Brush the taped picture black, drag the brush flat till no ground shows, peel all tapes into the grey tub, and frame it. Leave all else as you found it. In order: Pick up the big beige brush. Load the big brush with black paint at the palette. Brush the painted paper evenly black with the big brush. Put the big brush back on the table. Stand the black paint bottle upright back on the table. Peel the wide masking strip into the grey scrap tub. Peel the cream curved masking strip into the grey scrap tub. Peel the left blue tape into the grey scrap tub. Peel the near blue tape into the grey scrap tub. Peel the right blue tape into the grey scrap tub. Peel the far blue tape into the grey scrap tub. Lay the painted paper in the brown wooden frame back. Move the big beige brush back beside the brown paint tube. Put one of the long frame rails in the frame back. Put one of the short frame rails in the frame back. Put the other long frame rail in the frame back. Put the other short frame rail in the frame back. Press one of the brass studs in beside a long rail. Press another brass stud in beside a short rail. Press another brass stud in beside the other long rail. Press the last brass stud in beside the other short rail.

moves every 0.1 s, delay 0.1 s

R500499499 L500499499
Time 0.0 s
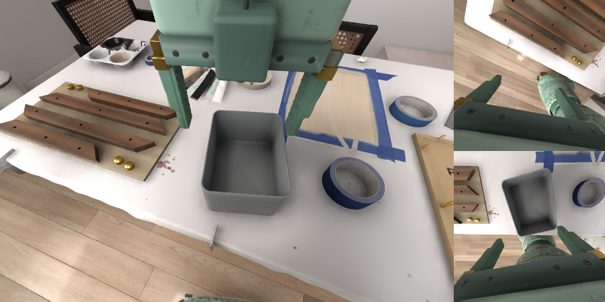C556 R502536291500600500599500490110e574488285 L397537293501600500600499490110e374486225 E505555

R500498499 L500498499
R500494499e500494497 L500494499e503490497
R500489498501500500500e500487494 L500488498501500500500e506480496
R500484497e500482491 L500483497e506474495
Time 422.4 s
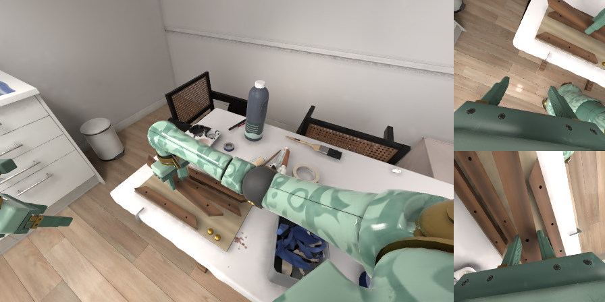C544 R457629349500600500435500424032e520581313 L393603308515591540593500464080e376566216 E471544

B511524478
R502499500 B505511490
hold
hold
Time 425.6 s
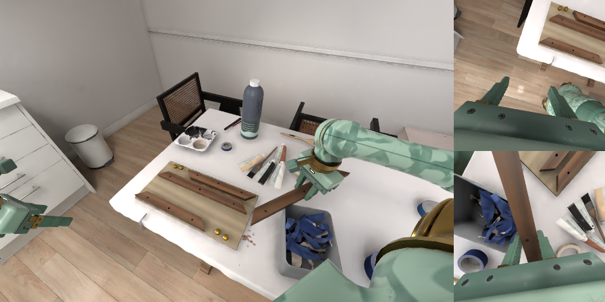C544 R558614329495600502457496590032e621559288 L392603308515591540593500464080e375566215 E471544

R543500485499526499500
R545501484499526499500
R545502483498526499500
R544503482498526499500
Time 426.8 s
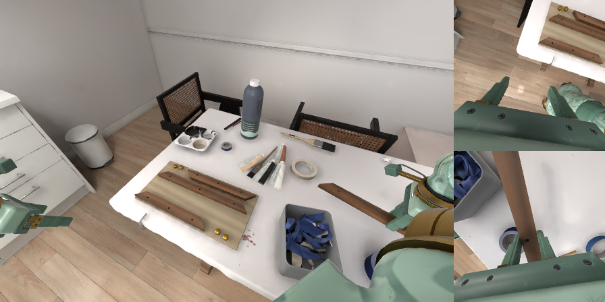C544 R613617307499600503568499573032e618570234 L392602308515591540593500464080e375565215 E471544

R538508478499526500500e487510485
R538508478499526500500e491504488
R538509478499526500500
R538509477499526500500
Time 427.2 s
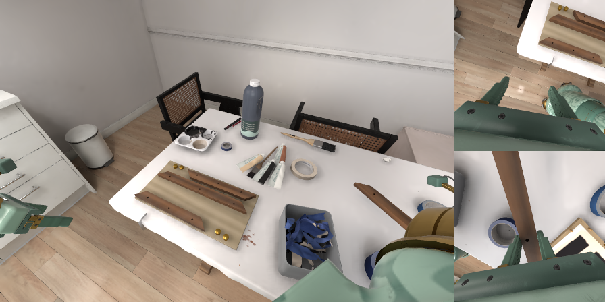C544 R631620297500600502591499541032e612574227 L392602308515591540593500464080e375566215 E471544

R537509476500526500500
R536509476500526500500e495504496
R535510476499526500500e497505500
R535511475499526500500e499503502
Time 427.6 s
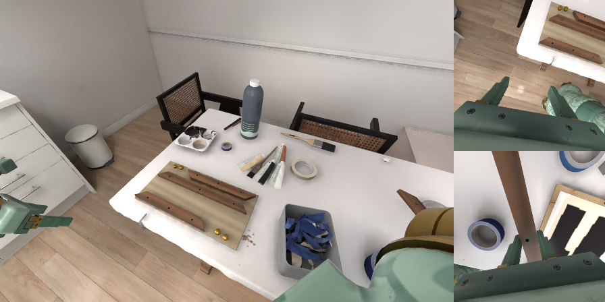C544 R647624287500600502600500501032e610575224 L392603308515591540593500464080e375566216 E471544

R535511475499526501500e501501503
R535511474499526501500e503500505
R525509481499519500500
hold
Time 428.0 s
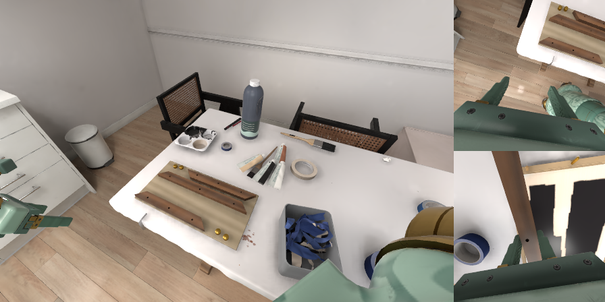C544 R663629275499600500592501461032e611575226 L392602308515591540593500464080e375566216 E471544

R501500499500501500500
R499500500500500500500
hold
hold
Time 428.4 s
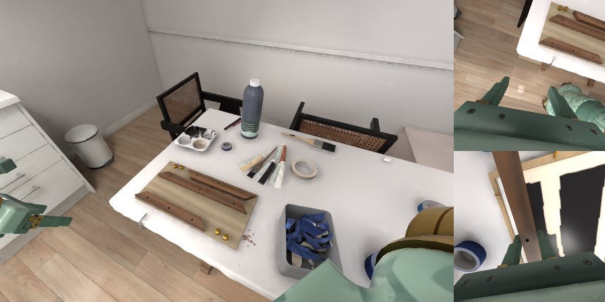C544 R666630273500600500589500455032e611575226 L392602308515591540593500464080e375565215 E471544

hold
R487504496
R473509492
R468511490500501500500
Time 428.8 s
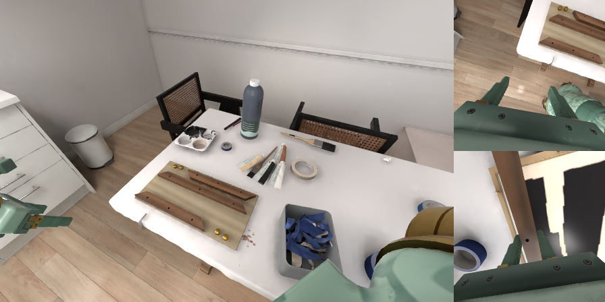C544 R662632272500600500589500455032e609576224 L392602308515591539593500464080e375565215 E471544

R469510491e478510483
R475510493
R483509495
R492507497
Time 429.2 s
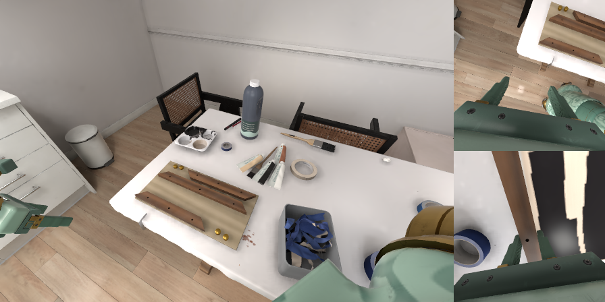C544 R649637269500600500589500454032e599581216 L392603308515591540593500464080e375566216 E471544

R498506499
R500508500
R500509500
R500506500
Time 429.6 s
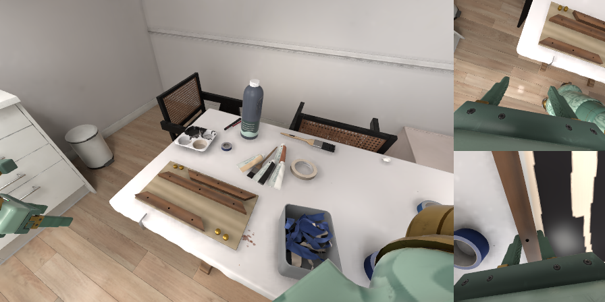C544 R648640268500600500589500454032e598582216 L392603308515591540593500464080e375566216 E471544

hold
hold
hold
R500504500
R500509500
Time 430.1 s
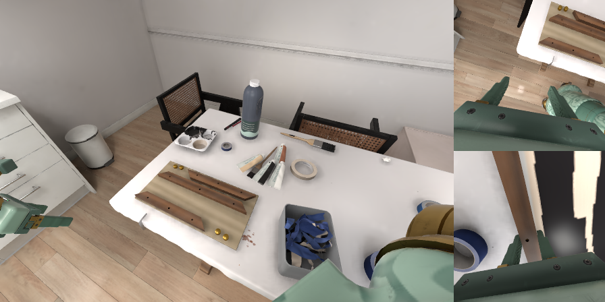C544 R648641268500600500589500455032e598583217 L392603308515591540593500464080e375566216 E471544

R500511501
R500510501
R500506500501501500500
hold
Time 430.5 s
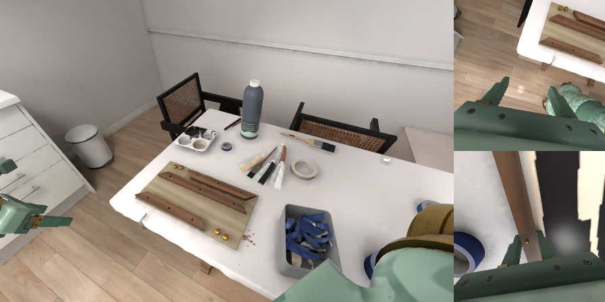C544 R649645269500600500589500455032e597584218 L392603308515591540593500464080e376566216 E471544

hold
R500503500500501501510
R500499500e499502501
R501487501
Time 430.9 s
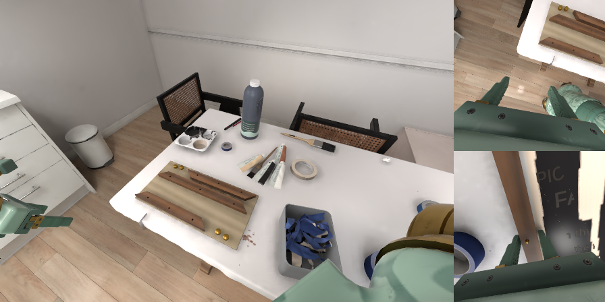C544 R648645268500600500589500454042e597584218 L392603308515591540593500464080e376566216 E471544

R500477500
R500474499
R497474502500499500500
R482477519501495501500e508490498
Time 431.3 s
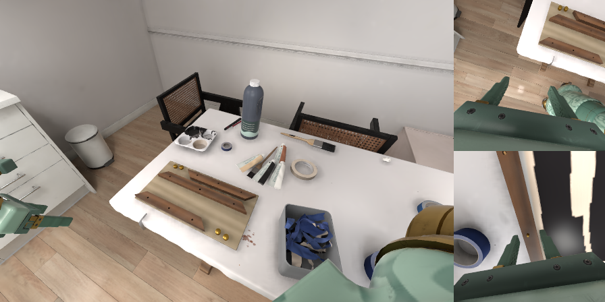C544 R648636269500600500589500454042e600579215 L392603308515591540593500464080e375566216 E471544

R466480536501490503500e511493505
R458482543501488504500e515492509
R456483541502488504503e517491513
R453484539502488504500e517493516
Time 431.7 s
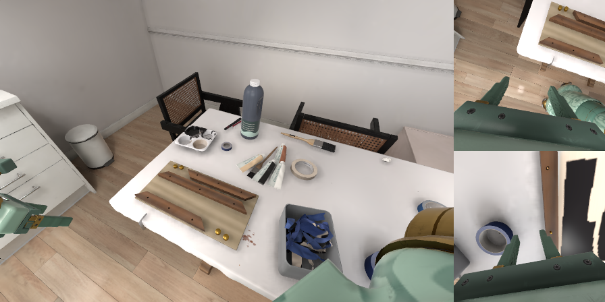C544 R636628282497600501594503465042e604576217 L392602308515591540593500464080e375565215 E471544

R451485539502488505504e518495520
R450487537503487505500e517497524
R448489536503486504500e516499528
R446490533503487504500e516499532
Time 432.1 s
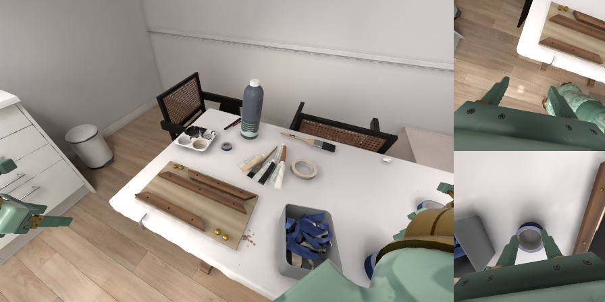C544 R615621299491600503598510484046e612573225 L392602308515591539593500464080e375566215 E471544

R445490532503487504500e514503535
R444492530503486504500
R442493529503486504500
R441494526504486503500e507503549
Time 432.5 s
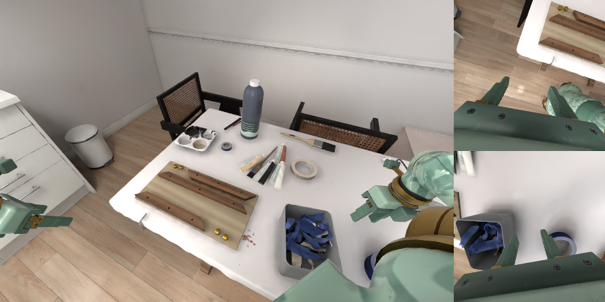C544 R587617314484599505599515507046e620573247 L392602308515591540593500464080e375566215 E471544

R441496524504486503500e502505552
R440497523504486503500e499502557
R439498521504487502500e495498561
R440499519504487501500e489496563
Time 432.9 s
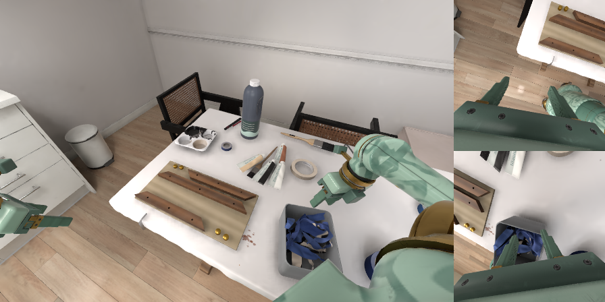C544 R565616323481598506595517526046e620574265 L392602308515591539593500464080e375565216 E471544

R441500516503487501500e482497562
R444500514503488501500e473507553
R446501513503488501500e462522542
R444502511503488500500e451531535
